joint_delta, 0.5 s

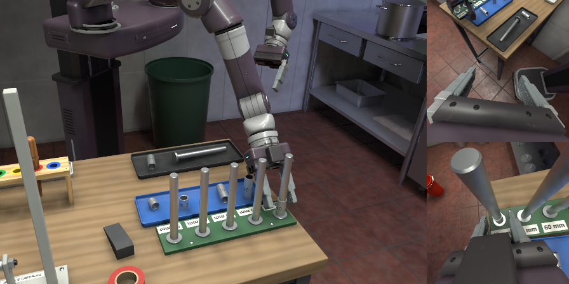R joints 4 80 3 71 68 -30 -33, 641 -335 42, 51 -50 -70, -71 -71 -1, 46. L joints 4 61 -5 107 66 48 13, 454 65 142, -5 -68 -73, -97 19 -12, 94. Torso joints 796. Camera 772 -1034 571, -34 80 -49, 91 41 4

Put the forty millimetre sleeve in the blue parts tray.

R502498502502494500504469 L500501500499499500501500
